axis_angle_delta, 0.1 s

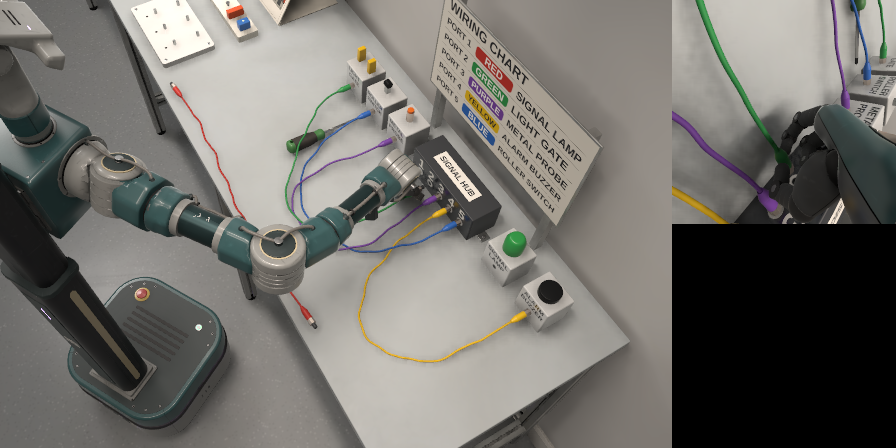R 489 -603 30, 37 -52 -77, 40 84 -37, 2, tips 18 35 106, 22 59 108, 6 46 63, -10 43 56, -22 42 51. Base. Camera -339 -871 1300, 45 26 -86, 50 -86 0

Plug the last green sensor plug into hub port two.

position: 0.6 -0.3 0.1; rotation: -0.30 -0.93 -0.21 0.2; gripper: 0.0; thumb: 0.1 0.8 -0.3; index: -0.2 -0.8 -0.5; middle: 0.0 0.0 0.0; ring: 0.0 0.0 0.0; little: 0.1 0.0 0.1
